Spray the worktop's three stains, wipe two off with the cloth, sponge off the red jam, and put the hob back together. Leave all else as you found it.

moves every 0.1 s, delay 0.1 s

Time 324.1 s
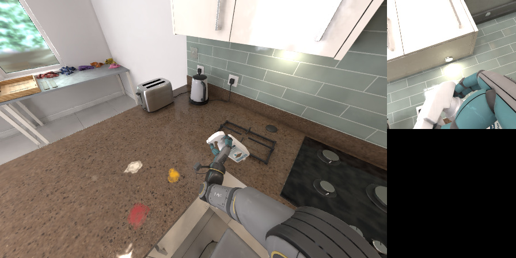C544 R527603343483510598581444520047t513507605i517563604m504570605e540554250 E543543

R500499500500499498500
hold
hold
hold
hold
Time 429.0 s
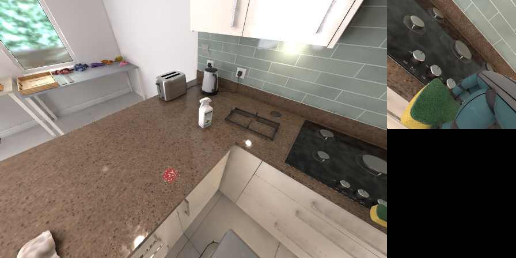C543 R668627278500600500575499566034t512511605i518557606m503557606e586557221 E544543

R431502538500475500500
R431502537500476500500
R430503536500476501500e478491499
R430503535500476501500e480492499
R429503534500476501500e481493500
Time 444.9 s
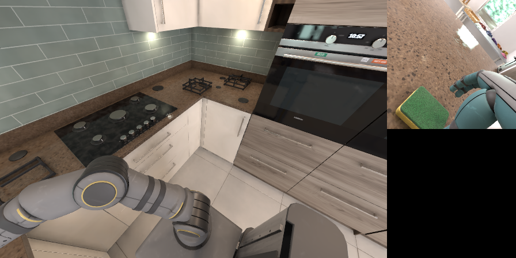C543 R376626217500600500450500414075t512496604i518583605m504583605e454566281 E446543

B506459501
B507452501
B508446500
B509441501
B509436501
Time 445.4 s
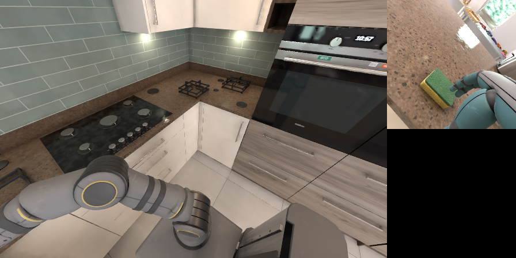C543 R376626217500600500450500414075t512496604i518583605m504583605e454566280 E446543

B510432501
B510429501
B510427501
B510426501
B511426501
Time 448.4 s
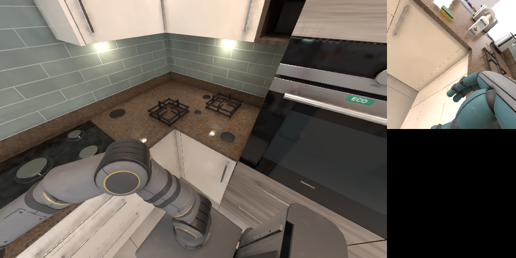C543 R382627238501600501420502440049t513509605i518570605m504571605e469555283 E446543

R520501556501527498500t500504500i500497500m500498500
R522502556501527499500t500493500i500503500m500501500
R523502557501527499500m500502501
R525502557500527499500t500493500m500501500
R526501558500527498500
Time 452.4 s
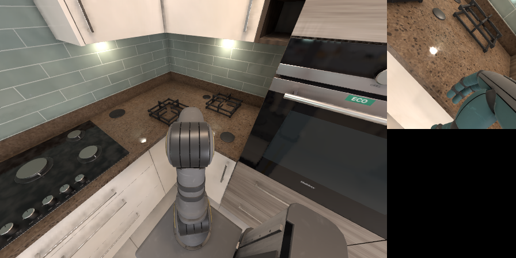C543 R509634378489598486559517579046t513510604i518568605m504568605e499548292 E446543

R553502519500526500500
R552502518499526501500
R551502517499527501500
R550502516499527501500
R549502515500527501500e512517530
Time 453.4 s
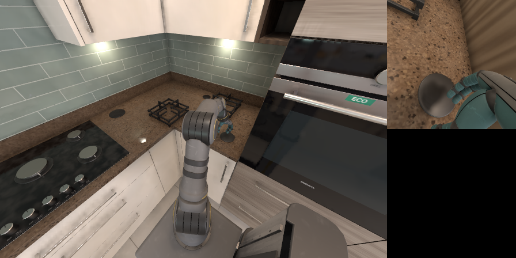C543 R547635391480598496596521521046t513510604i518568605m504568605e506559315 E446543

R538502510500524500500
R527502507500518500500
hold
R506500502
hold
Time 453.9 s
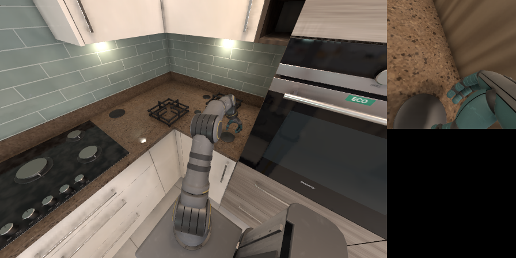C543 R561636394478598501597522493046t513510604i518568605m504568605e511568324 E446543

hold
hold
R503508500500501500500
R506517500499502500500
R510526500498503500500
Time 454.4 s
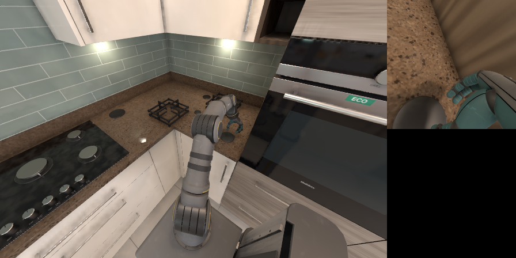C543 R562637395479598502597522491046t513510604i518568605m504568605e511569325 E446543

R510529500498504500500
R508527500
R503524500
R488516501
R473509502
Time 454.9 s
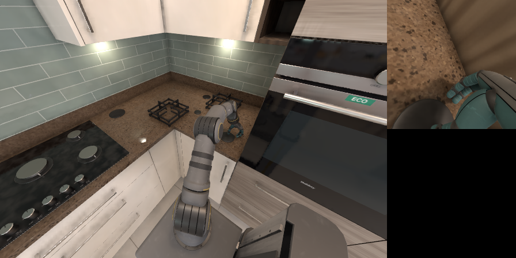C543 R565647395478598501597522487046t513510604i518568605m504568605e513574328 E446543

R459503503
R451501504
R448501505
R446501505
R446501505
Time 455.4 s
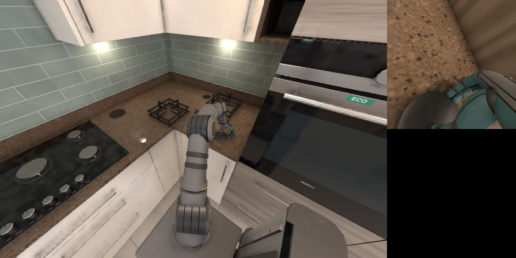C543 R550649396479598501597521487046t513510604i518569605m504569605e507571328 E446543

R446501504
R446501505
R446501505
R446501505i500498500
R446501505
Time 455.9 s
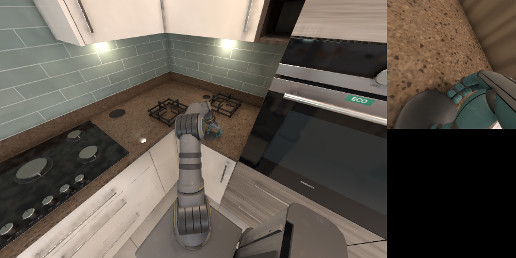C543 R530649398479598501597521487047t513510604i518570605m504569605e498569326 E446543

R448501504m499500501
R453501504e487502500
R466501503
R480499502i501498501m500499500
R490493501500498500500i501498501
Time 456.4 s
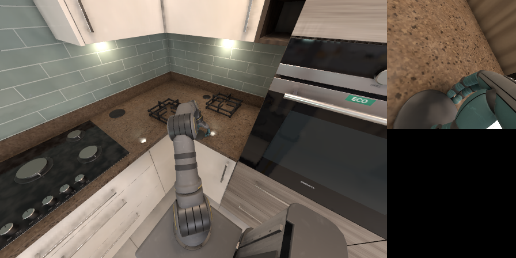C543 R513648399479598501597521487047t513510604i518569605m503569606e492570326 E446543

R495486500500496499500
R494486498501490496500i500498500
R491490497502484493500i499500499
R488496496503479490500i499501499
R486500496504477489500
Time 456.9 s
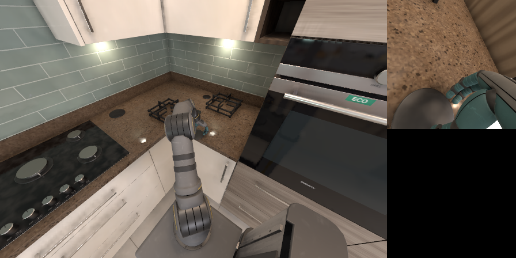C543 R510645399483599500599517498045t513510604i518567605m503568606e490567323 E446543

R485501496504476489500m501500500
R485502496504476489500i500501500
R485502496504476489500
R485502495503476489500
R485502495503476489500
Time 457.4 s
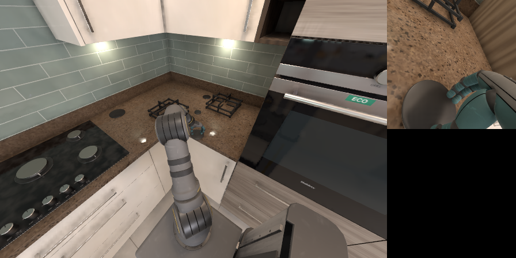C543 R505646397499600503595500532046t513510604i518569605m504568606e485562315 E446543

R485502495504477488500
R486503495505479486500
R487504495507481484500
R489506495509486482500
R490508495512492480500e474508495
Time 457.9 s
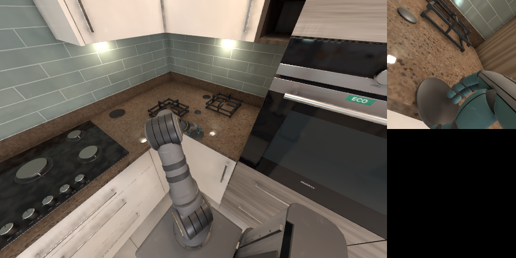C543 R501647395514598510582483554046t513510604i518569605m504568606e481559311 E446543

R492509495514496479500e469514499
R493509496516498479500
R494508497516499479500
R494508497516499478500
R494508497516500478500
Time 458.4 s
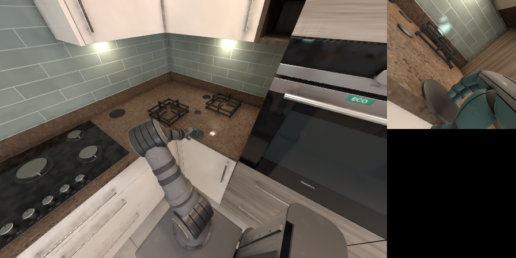C543 R499650394538588529570452552046t513510604i518569605m504568606e470564310 E446543

R496507497517500478500
R497506498517500478500
R499504500516500479500
R500503501516500478500
R500502501516500478500
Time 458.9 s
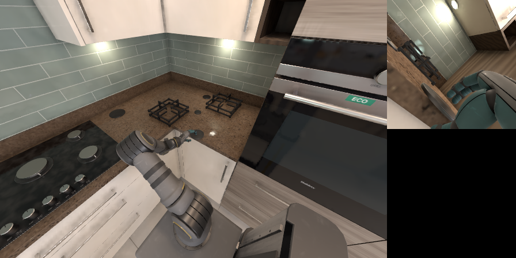C543 R499651394561565545552424539046t513510604i518569605m504568606e456578311 E446543

R501502501516500478500
R501501501515499480500
R501501501511499485500
hold
hold
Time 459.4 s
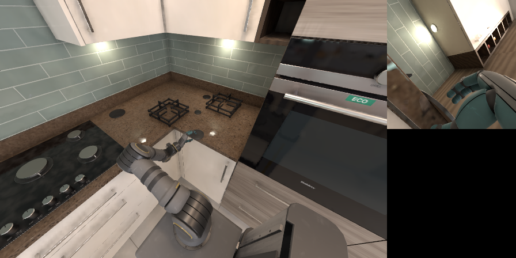C543 R499651395574537556530407522046t513510604i518569605m504568606e449596314 E446543

hold
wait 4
R501500499
hold
hold
R500500500
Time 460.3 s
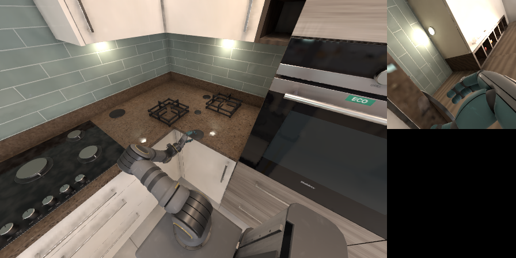C543 R499651394574536556529407522046t513510604i518569605m504568606e448597314 E446543

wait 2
Rt500505500i500495500m500495499
hold
Rt500505500i500495500m500495500
Rt500504500i500495500m500496500
Rt500504500i500495500m500496500
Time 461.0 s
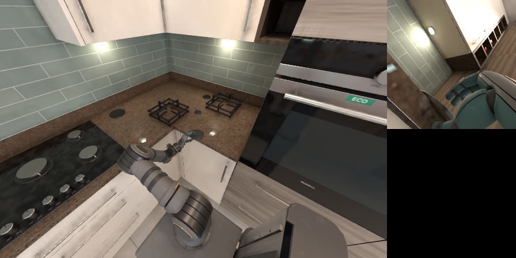C543 R499651394574536556529407522036t513515604i517563605m504563605e448597314 E446543

Rt500504500i500496500m500495500
Rt500504500i500496500m500495500
Rt500504500i500496500m500495500
Rt500504500i500496500m500495500
Rt500504500i500495500m500495500
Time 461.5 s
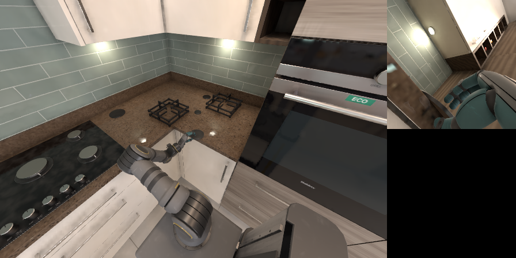C543 R499651394574536556529407522024t513520604i517557605m504556605e448597314 E446543

Rt500504500i500496500m499495500
Rt500504500i500495500m499495500
Rt500504500i500495500m500495500
Rt500504500i500495500m500495500
Rt500505500i500495500m500495500
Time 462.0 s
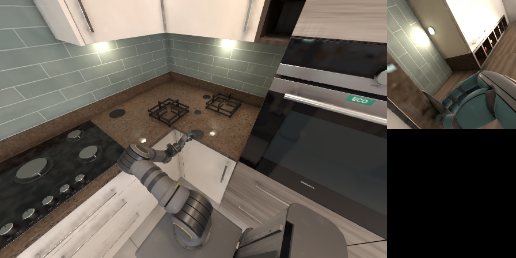C543 R499651394574536556529407522011t513526605i517550605m503548605e448597314 E446543

Rt499505500i500495500m500495500
Rt499500500m500500499
Rt501510497i500495498m501496498
Rt502519493i499490495m501493496
Rt503525489i499485493m501491496
R500496501i499486493
R502489502m500490495
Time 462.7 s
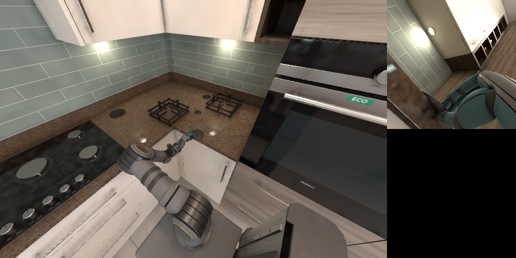C543 R499651394575536556529407522004t514529604i519545605m504546605e448597314 E446543

R503481503
R504474503499500502500
R505467503497500504500
R505461503495500507500
R505456503493500509500e521447486
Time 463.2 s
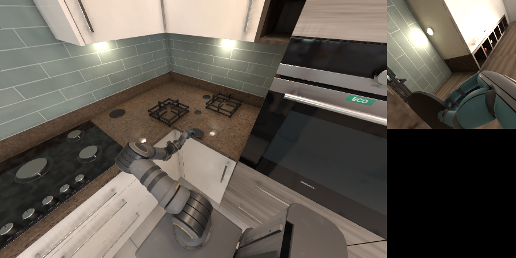C543 R500644395574537556530407522002t514531604i517545605m504545605e449591312 E446543

R505453503492501511500e526444483
R505453504492500512500i499484493
R505454503492500511500
R504463502493500509500
R503476501
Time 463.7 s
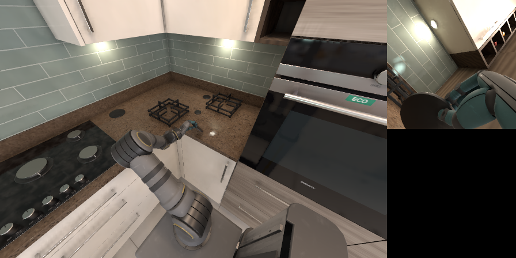C543 R502626396567554551543416532001t514532603i519545605m504545605e460568304 E446543

hold
hold
hold
Rt501520491
hold
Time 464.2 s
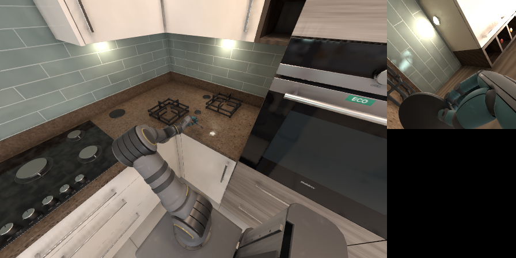C543 R502622397565558549546418535001t514531603i520545605m504545605e463565303 E446543

E508500
E531500
E564500
E599500
E625500
E636500
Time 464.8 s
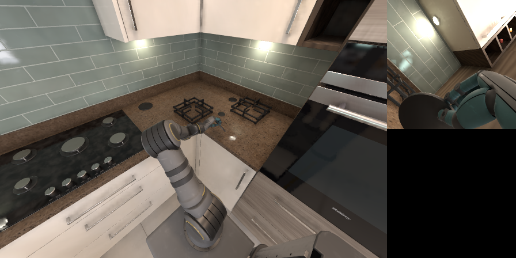C543 R547622390576558530554418521001t514531603i520545605m504545605e484565311 E461543

E631500
E611500
E576500
hold
hold
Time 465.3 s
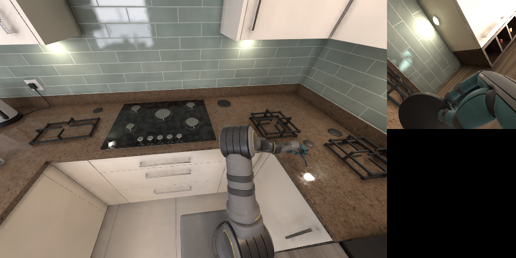C543 R630622337580558483556418488001t514531603i520545605m504545605e533565306 E495543

Rt502520492i497484492m501490495
hold
hold
hold
R498499502500499500500
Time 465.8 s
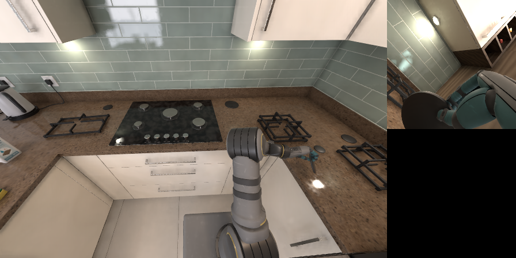C543 R634622333579558480556418486001t515531604i515545605m505544605e536565305 E497543

R486499509500496501500t501521491m499493496
R472499518501492502500
R455499527501488502500
R445499534501486503500
R439500538500484503500
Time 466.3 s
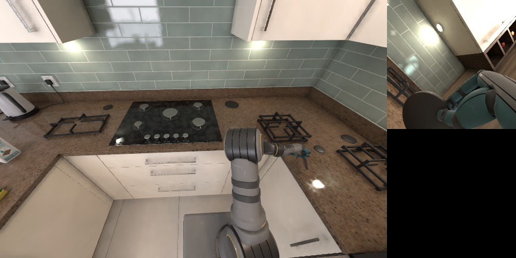C543 R623622340579560489559420491001t515531604i515545605m505543605e532562301 E497543

R436500539500483503500
R436500540500483503500
R435499540500483503500
R435499540500483504500
R435499540500483504500t500521491
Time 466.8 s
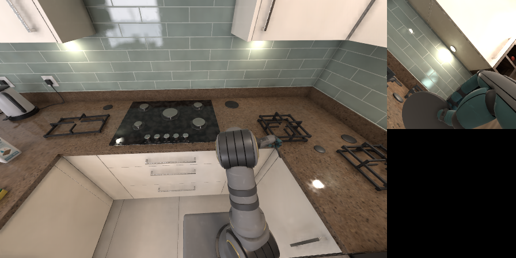C543 R601622354578563504562422503001t515531604i515545605m505543605e527560296 E497543

R436499540499483504500
R436500540499483503500
R436499540499482503500
R436499540499482503500
R436499540499482504500
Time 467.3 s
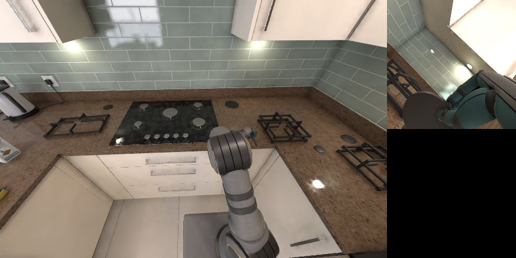C543 R574622371571567522564425520001t514531604i515545605m505543605e521560293 E497543

R436499540499483504500
R436499540499483503500t499521491i501484492m499493496
R436500540499482503500
R436500540498482503500
R437499540498482503500i498486493
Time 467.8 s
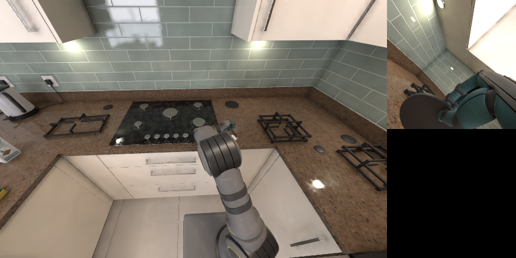C543 R549623387562570536560429536001t513530604i519544605m503544605e515563295 E497543

R437499540498482503500
R437499540498482503500i496489495
R437499541498482503500t504522491i494493497m501490495
R437499541498483503500i495492496m502489494
R437499541498483503500t506521491i498488494
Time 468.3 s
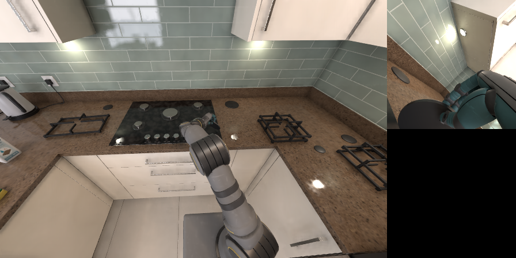C543 R526623401551573546554432550002t510531604i518544605m502546606e512567298 E497543

R438499540498483503500i499486493
R445499536498484502500
R454499530499486502500
R470499520t506523490m499493496
R484499511500494501500
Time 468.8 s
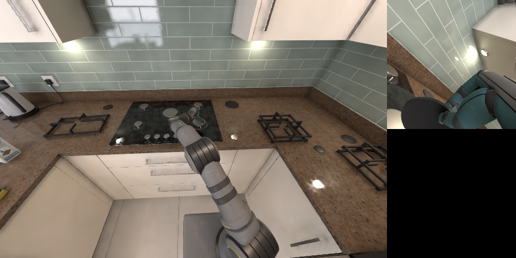C543 R504623415539576552545435562002t511529604i514543604m505543604e508577304 E497543

hold
hold
hold
hold
R501498500
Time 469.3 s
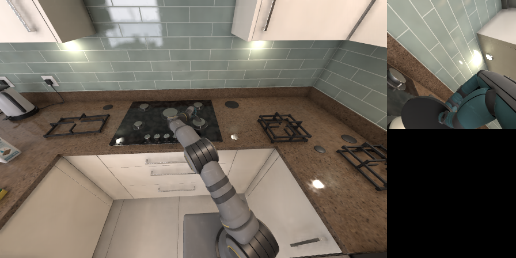C543 R501623417536576554543435563002t511529604i514543604m505543605e507579306 E497543

R501500500t504521492i502488495
R501506499t504518493i502490495m499495497
R501513498t504515495i503492497m499495498
R501519497t503513496i503493497m499496498
R501522497t502512496i501494497
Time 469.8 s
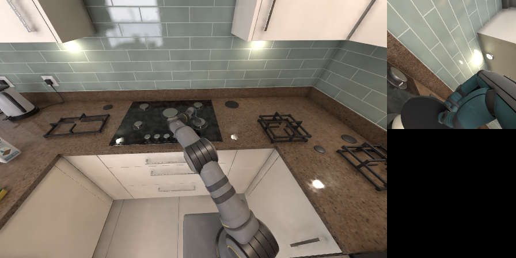C543 R501626416536576554543435563002t512529604i518544605m503544605e506580306 E497543

R501523497t502511497i500495498m501497498
R502524498t501511497i500496499
R502525498i500497499
R502525497t501511497
R501525497i499498499
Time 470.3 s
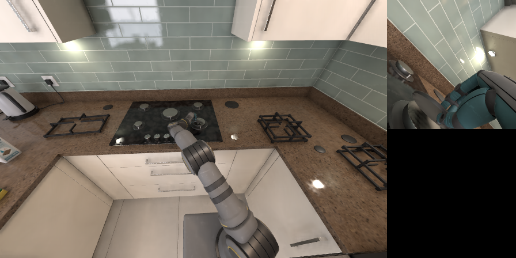C543 R501634415536576554543435563004t513527605i518543604m504544604e505583307 E497543

R501526497
R501526498
R501525498
R502519499499501501500
hold
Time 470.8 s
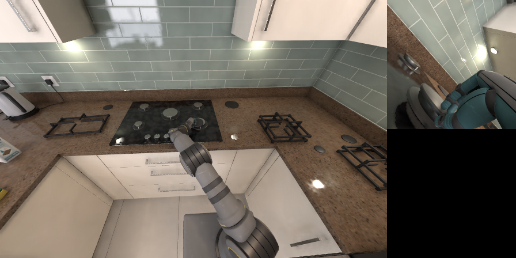C543 R501643414537575555542434562010t513524606i517545605m504548606e503588308 E497543

R502508500t500512497m500494499
hold
hold
hold
Ri500497499m500492497
Rt500505498i500501500m500495498
